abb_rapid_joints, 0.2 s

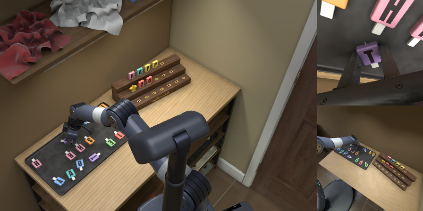R joints -23 73 48 19 46 -53, 654 314 19, 14 31 -94, -91 41 0, 31. Torso joints 536. Base. Camera -463 421 1461, 59 -31 -74, -42 -91 4
MoveAbsJ [-23.4,72.8,47.8,18.5,45.9,-53.5], vmax, fine, tool0;
g_MoveTo 31.3;
Set_torso [535.9];
Set_base [0.0,0.0,0.0];

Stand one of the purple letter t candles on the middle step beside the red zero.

MoveAbsJ [-23.4,71.7,48.3,18.4,46.6,-53.3], vmax, fine, tool0;
g_MoveTo 27.6;
